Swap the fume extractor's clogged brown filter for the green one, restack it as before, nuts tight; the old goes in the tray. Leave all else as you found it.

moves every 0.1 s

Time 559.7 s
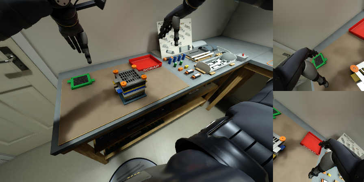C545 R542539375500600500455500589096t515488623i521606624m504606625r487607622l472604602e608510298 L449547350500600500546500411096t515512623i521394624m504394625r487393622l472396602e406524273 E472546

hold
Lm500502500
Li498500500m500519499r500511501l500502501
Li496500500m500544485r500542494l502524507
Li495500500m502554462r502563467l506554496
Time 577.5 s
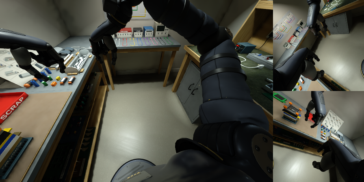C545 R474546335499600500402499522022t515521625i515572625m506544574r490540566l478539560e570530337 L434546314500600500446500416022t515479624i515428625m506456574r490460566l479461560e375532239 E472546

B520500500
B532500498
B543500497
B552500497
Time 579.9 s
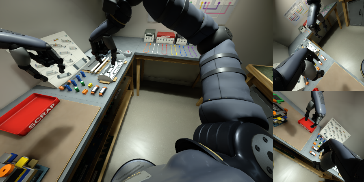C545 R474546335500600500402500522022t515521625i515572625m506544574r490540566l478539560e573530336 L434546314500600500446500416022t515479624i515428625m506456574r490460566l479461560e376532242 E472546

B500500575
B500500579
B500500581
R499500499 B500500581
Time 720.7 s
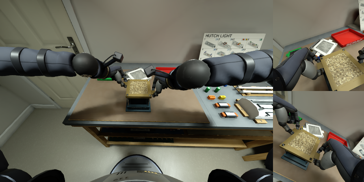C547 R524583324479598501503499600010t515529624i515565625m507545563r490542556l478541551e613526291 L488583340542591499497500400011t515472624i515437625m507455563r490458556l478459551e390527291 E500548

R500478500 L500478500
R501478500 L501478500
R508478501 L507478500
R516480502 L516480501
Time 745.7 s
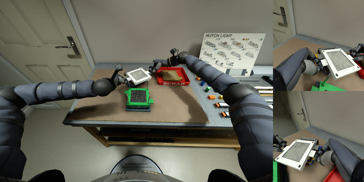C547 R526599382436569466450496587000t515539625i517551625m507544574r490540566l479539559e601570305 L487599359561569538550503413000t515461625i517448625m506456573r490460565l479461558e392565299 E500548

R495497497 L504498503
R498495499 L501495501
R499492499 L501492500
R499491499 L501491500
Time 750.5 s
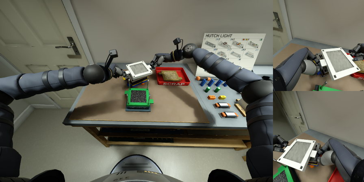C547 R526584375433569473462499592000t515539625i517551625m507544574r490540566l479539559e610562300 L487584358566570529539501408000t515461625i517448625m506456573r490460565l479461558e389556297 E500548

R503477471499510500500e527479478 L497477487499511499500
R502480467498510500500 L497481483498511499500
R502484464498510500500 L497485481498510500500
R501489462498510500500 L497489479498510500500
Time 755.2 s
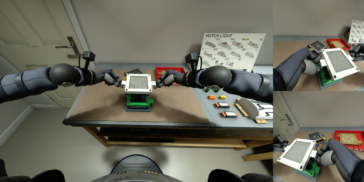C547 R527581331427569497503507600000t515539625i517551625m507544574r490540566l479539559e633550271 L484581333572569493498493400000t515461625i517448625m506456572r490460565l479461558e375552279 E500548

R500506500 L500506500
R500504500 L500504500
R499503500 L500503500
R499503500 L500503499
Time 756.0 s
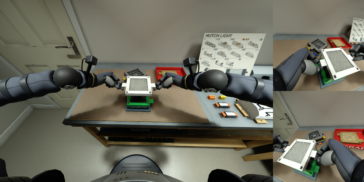C547 R527584332427568497503507600000t515539625i517551625m507544574r490540566l479539559e633551271 L484584332571570493498492400000t515461625i517448625m506456572r490460565l479461558e375554279 E500548

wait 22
Ri500501500
hold
hold
R500504500 L500504500
R500509500 L500509500
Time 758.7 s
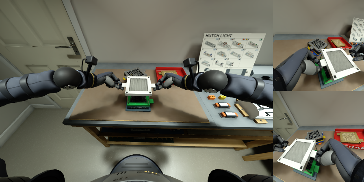C547 R527585331427568497503507600000t515539625i517551625m507544574r490540566l479539559e633552271 L484585333571570493498492400000t515461625i517448625m506456572r490460565l479461558e375554279 E500548

R500513500 L500513500
R500516500 L500516499
R500518500 L500519499
R500519500i500502500 L500520500
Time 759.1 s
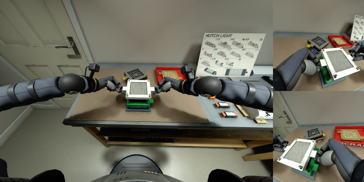C547 R527592331427568497503508600000t515539625i517551625m507544574r490540566l479539559e633555271 L484592332571570493497492400000t515461625i517448625m506456572r490460565l479461558e375557279 E500548

R500520500 L500520500e502507501
R500519500 L500519500e502506501
R500517500499500500500 L500517500e502507501
R500514500 L500514499e502506501
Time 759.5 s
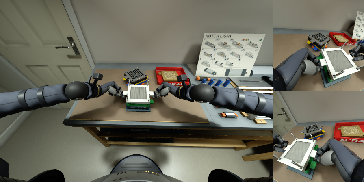C547 R527601331427568496503508600000t515539625i517551625m507544574r490540566l479539559e633558272 L484601333571570493497492400000t515461625i517448625m506456572r490460565l479461558e375561279 E500548

R500510500 L500510499
R500507500 L500506500
R501504499 L499504500
R502502499 L498502500
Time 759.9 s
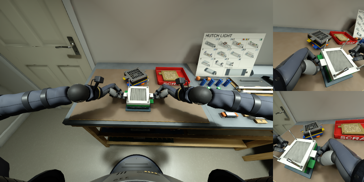C547 R527604331427568496503508600000t515539625i517551625m507544574r490540566l479539559e633560272 L484604332571570493497492400000t515461625i517448625m506456572r490460565l479461558e375562279 E500548

R504500500 L496500500
R506499500 L494499500
R508498499 L492498500
R508496499 L492496500
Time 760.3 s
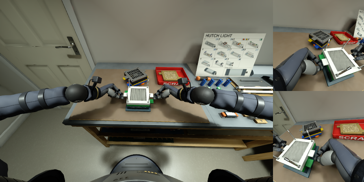C547 R530604331427568496503508600000t515539625i517551625m507544574r490540566l479539559e634559269 L481603332571570493497492400000t515461625i517448625m506456572r490460565l479461558e374561277 E500548

R505497500 L495497500
hold
hold
hold
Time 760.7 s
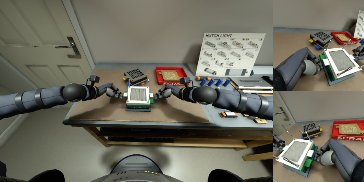C547 R531603331427568496503508600000t515539625i517551625m507544574r490540566l479539559e634558268 L480603333571570493498492400000t515461625i517448625m506456572r490460565l479461558e373561276 E500548

hold
hold
hold
Rt500502499
hold
Rt500503499
hold
hold
hold
hold
hold
hold
hold
hold
hold
Ri499501500
hold
Ri500501500
hold
hold
hold
hold
hold
hold
hold
hold
hold
hold
hold
hold
hold
hold
hold
hold
Ri499502500
hold
Ri500502500
hold
hold
hold
hold
hold
hold
Rt500503499
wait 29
R501499501500499500500 L499500501500499500500
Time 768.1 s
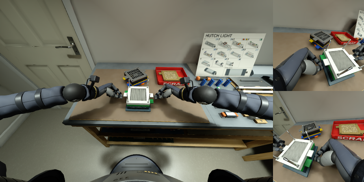C547 R531603331427568496503508600000t515539625i517550625m507544574r490540566l479539559e634558268 L480603333571570493498492400000t515461625i517448625m506456572r490460565l479461558e373561276 E500548

R503494508500496500500t500500499i499505501 L496500504501496500500t500501499i500499500
R505489518500493500500t500491500i498514502e498487507 L493500508502493499500t500510500i499489501m500500501
R507483528500491499500t500481500i498524501 L491501512503491499500t500518500i498480501r500500501l500500501
R508480536500491499500t500480500i498526501 L489501516503490500500t500519500i498479500m500500502
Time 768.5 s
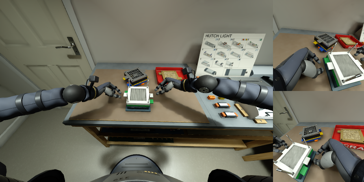C547 R534598340429569488492509599014t515526625i515566628m507544574r490540566l479539559e633554271 L477603337572569503509495400013t515473625i515434626m506456573r490460565l479461559e373562275 E500548

R505482543500491500500i499515498 L489502520503490500500t500512500i499486499r500500501
R503486548500491500500t501495499 L490504523504491499500i500494499
R499492551500491500500i500500499 L492506527503491500500
R495498552500491500500 L496507529503491500500
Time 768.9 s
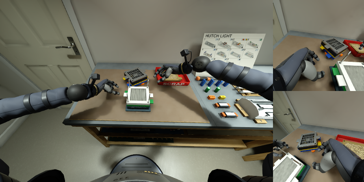C547 R535592361431569478478509597027t515518624i515576626m507544574r490540566l479539559e626554284 L473605349571569516523500403026t515482625i515425625m506456575r490460566l478461559e374565276 E500548

R493504552500491500500 L500507530503491500500e511509517
R491510551500491500500t500500501i500499500 L504507529503491500500e513510519
R488518547500492500500 L508504525504490500500e517512521
R486526542500492500500 L511503520504490500500
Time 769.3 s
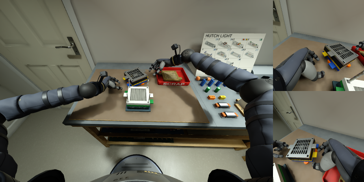C547 R531596380434568469466509594027t515518625i515575626m507544574r490540566l479539559e608561302 L475607360568568528534504406026t515482625i515425625m506456575r490460566l478461559e380570284 E500548

R486529533501492499500 L512503516503491501500
R486528524501492499500 L512505511503491501500
R489521514501494500500 L509505506503493500500
R492514506501497500500 L506504503502496500500
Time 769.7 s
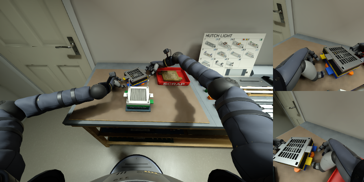C547 R524608391438569461454509588027t515518625i515575626m507544574r490540566l479539559e588568312 L479610366563566540546508412026t515482625i515425625m506456575r490460566l478461559e387576291 E500548

R496508502500499499500 L503503502
R498504501 L502502501
R500502501
hold
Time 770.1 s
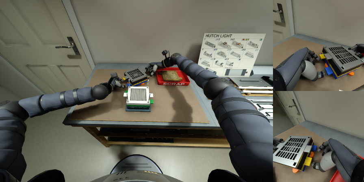C547 R523610391439569461454509588027t515518625i515575626m507544574r490540566l479539559e584569313 L480610366563566540547509412026t515482625i515425625m506456575r490460566l478461559e388577292 E500548

hold
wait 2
R497502500501500501500 L502502501499499500500
R494504499502500501500 L503504503498499499500
R494504498 L504505503
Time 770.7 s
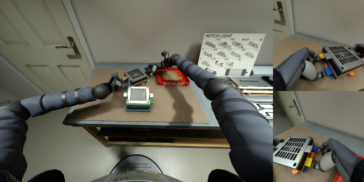C547 R522611391439569462454507588027t515518625i515575626m507544574r490540566l479539559e585570313 L481611367563567540548507412026t515482625i515425625m506456575r490460566l478461559e389577293 E500548

R496503497 L504504503
R496503497 L504502502
R496502498e501497500 L504501502
R497501498 L503501502
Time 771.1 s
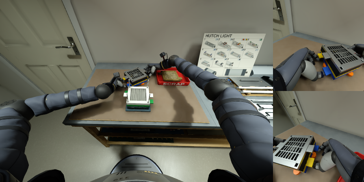C547 R520612390439569462454507588027t515518625i515575626m507544574r490540566l479539559e585570313 L483612368563566540548507412026t515482625i515425625m506456575r490460566l478461559e391578294 E500548

L502500501
R499499499
R499498499i500500499 L501499501
R499497500 L501498500
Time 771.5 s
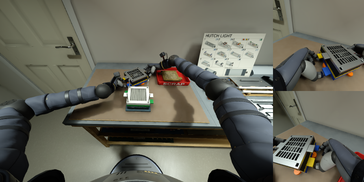C547 R520612390439569462454508588027t515518625i515576625m507544574r490540566l479539559e586570313 L483612368563567539548507412026t514482625i515425625m506456575r490460566l478461559e391578294 E500548

R499496500 L501496500
R499494499t500500499 L501495500t502500499
R500493499i501499500 L500493500
R500493500 L500493500
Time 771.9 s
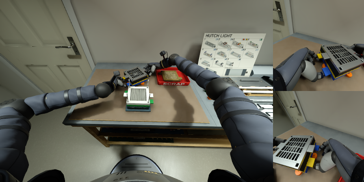C547 R520610390439569462454508588027t515518624i515576625m507544574r490540566l479539559e586569313 L483610368563567540548507412027t514482624i515425625m506456575r490460566l478461559e391578294 E500548

R500494500 L500494500t503499500
R500496499 L501495500
R500497499i501499501 L501496499e500494502
Lt503499501e500495502
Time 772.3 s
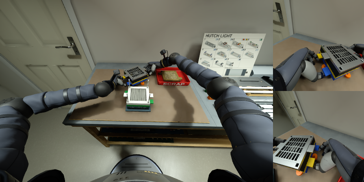C547 R520608390439569462454508588027t515518624i515576625m507544574r490540566l479539559e587568313 L483609368563567540548507412027t514482624i515425625m506456575r490460566l478461559e391576295 E500548

L500499500
Ri501498500 Lt503498501
Rt500500501
hold
Ri501498500
R499499499 L500498500
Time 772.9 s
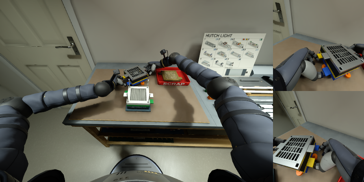C547 R520608390439569462454508588027t515518625i515576626m507544574r490540566l479539559e587568313 L483608368563567540548507412027t514482625i515425625m506456575r490460566l478461559e391576295 E500548

R499495499t501501500i501497500 L500495500
R500490499 L500491500500500500500t504498499
R501486497501502500500i500497499 L499486501500502500500
R501483494501504500500 L498483502500504500500
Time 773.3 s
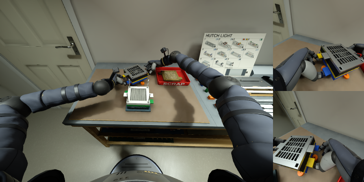C547 R520605390438569463455507589026t515518625i515575626m507544574r490540566l479539559e589566312 L483605368564567539546507412026t515482624i515425625m506456575r490460566l478461559e390574295 E500548

R502479492500505501500 L498479502500506500500t503498500
R503477490500506501500i501499500 L498477500500506500500
R503475488500507500500 L498476498500506500500
R503475486500507500500e523479489 L498475497500507500500t503498500e494481497
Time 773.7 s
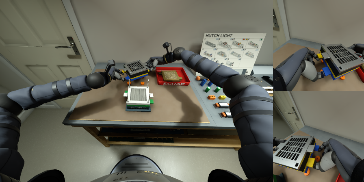C547 R521595386435569469464507593025t515519625i515575625m507544574r490540566l479539559e599561308 L482596368567567533538507408026t515482624i515425625m506456575r490460566l478461559e387568293 E500548

R503474485500506500500i501499500 L499474496500507500500
R503475485500506500500 L499475496500507500500
R502476484500506500500 L499476495500507500500
R502477482500506500500 L499477493499506500500
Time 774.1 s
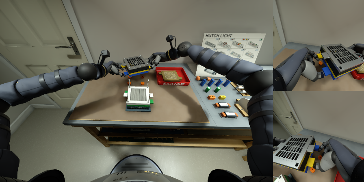C547 R522585380432569476474508596026t515519625i515575625m507544574r490540566l479539559e607552302 L481585366570567525528508404026t515482624i515425625m506456575r490460566l478461559e384561291 E500548

R503478479501506500500 L500479490499506500500
R503481476500506500500 L501481487500507500500
R503484473500506500500e518481481 L501484485500507500500
R503487472500506500500i501499501e517481480 L501487483500506500500
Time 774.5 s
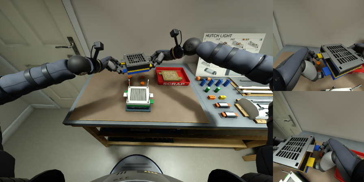C547 R523577370430569483483507598026t515519625i515575625m507544574r490540566l479539559e615544295 L482577361572567518518507402026t515482624i515425625m506456575r490460566l478461559e381557288 E500548

R503491470500506501500e517485479 L501491481500506500500
R503494469500506501500 L502494481500507500500
R503497468500506500500 L502497480500507500500
R503499468500506500500 L502499480500506500500
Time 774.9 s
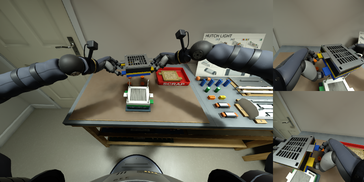C547 R525574357428569490493507600026t515519625i515576626m507544574r490540566l479539559e623539285 L482574352573567511508508401026t515482624i515425625m506456575r490460566l478461559e378555284 E500548

R502499468500506500500i501498499 L502500480499506500500e494496491
R502499469500506500500 L503501479499507500500e494495491
R502500469500506499500i500498499 L503500479500507500500
R502500469500506500500 L503501479500507500500
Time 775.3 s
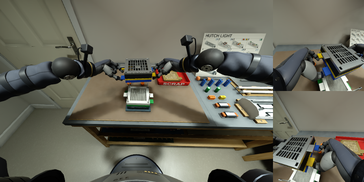C547 R526574344427569498503507600026t515519625i515575625m507544574r490540566l479539559e628538277 L483574343574567503498508400026t515482624i515425625m506456575r490460566l478461559e375554280 E500548

R502501471500506500500e509501485 L502501481500506500500
R502502474500505500500e507500487 L502503482499505500500
R501506480 L502507484t502498501
R501511487 L502511488
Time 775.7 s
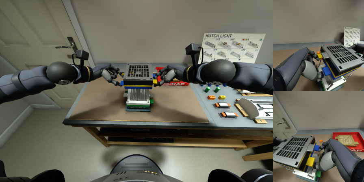C547 R527575333427568503511507599026t515519625i515575625m507544574r490540566l479539559e632539271 L484576335574567498491507401026t515481624i515425625m506456575r490460566l478461559e373554277 E500548

R501512494 L501511494t502499500
R500510497i501498501 L501509498
R499505499 L500506499
L500502499
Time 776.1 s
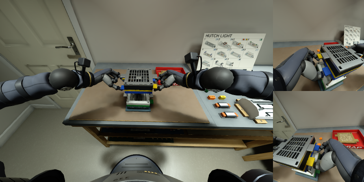C547 R527580331427568503510507599026t515519625i515576626m507544574r490540566l479539559e632541271 L484580333574567498491507401026t515482625i515425625m506456575r490460566l478461559e373556276 E500548

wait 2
R500500500
hold
Ri502498499 Lt503498500
hold
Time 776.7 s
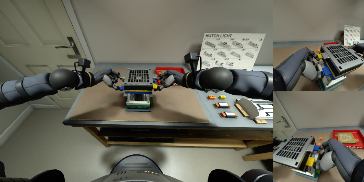C547 R527580331427568503510507599026t515519625i515575626m507544574r490540566l479539559e632541271 L484580333574567498491507401026t515482625i515425625m506456575r490460566l478461559e373556276 E500548

Ri501499499
hold
hold
R499502499501499500500 L500500499501499501500
R499504500502499501500 L500501498502499502500
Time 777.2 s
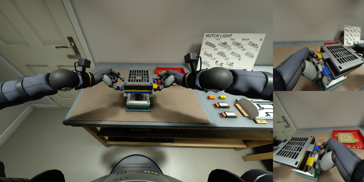C547 R527580331427568503510507599026t515519625i515575625m507544574r490540566l479539559e632542271 L484580333574567499491508401026t515482625i515425625m506456575r490460566l478461559e373556276 E500548

R500504500502499502500i500499501 L500501498502499502500
R500503500502499502500 L500502499502499501500
R500503500 L501502499
R500502500 L501502499
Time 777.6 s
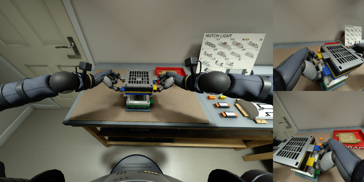C547 R527582331426567504509505599026t515519625i515576626m507544574r490540566l479539559e633544270 L484581333573569501492510401026t515482625i515425625m506456575r490460566l478461559e373557276 E500548

R500502500 L500502500
R499503500 L500503500
R499503499 L500503500t503499499
R500502499 L500503500
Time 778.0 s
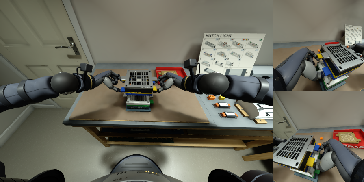C547 R527583331426567504509505599026t515519625i515576626m507544574r490540566l479539559e633544270 L484582333573569501492510401026t515482624i515425625m506456575r490460566l478461559e373557276 E500548

hold
Ri501498499
hold
Lt502499501i500500501
R499500500
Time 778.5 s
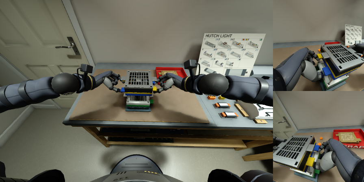C547 R527584331426567504509505600025t515519625i515574625m507544574r490540566l479539559e633544270 L484583333573569501492510401026t515482624i515425626m506456575r490460566l478461559e373558276 E500548

R499503500i501500500 L500503499i500501500
R500507499501499499500 L500508499i500500499
R500509499 L500510499500499500500i500500499
R500509500501500500500 L500509499501499500500t502498500
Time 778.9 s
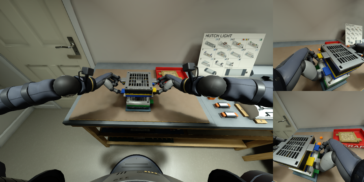C547 R527586331426567503508504600026t515519625i515575625m507544574r490540566l479539559e633546271 L484585333573569502492511401026t516481625i515425625m506456575r490460566l478461559e373559275 E500548

R499509500 L500510499t500499500
R499510499i500499501 L500510500t498501500
R499510500i500500501 L500510500
R500509500 L500509500
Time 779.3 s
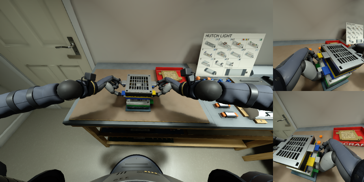C547 R527591331426567504509503600026t515519625i515575626m507544574r490540566l479539559e633548271 L484590332573569502493511401026t514482625i515425625m506456575r490460566l478461559e373561275 E500548

R500509499 L500509500
R500509499 L500509499
R499509500 L500509499
R499509500 L500509500t502500499
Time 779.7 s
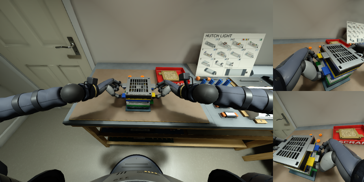C547 R527595331426567504509503600026t515519625i515575626m507544574r490540566l479539559e633550272 L484594333573569502493511401027t514482625i515425625m506456575r490460566l478461559e373564275 E500548

R500509500e499501502 L500509500
R500508500 L500508500
Ri500499499 L500505500t502500500
R499501499
